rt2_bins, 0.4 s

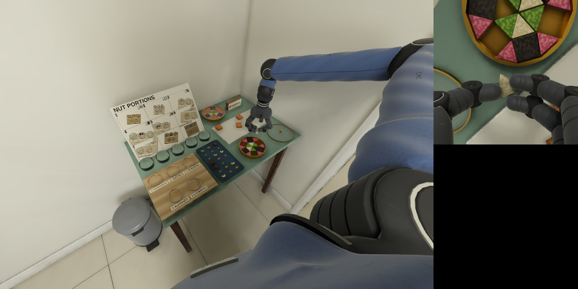R 657 -599 853, 0 -1 -100, 68 74 0, 7, tips 0 -17 159, 15 14 161, -15 11 160. Base. Camera 125 -47 1535, 59 -32 -74, -47 -88 0

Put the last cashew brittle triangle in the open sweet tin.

0 78 167 123 127 127 99 255 128 128 128 128 127 127 128 127 128 128 128 128
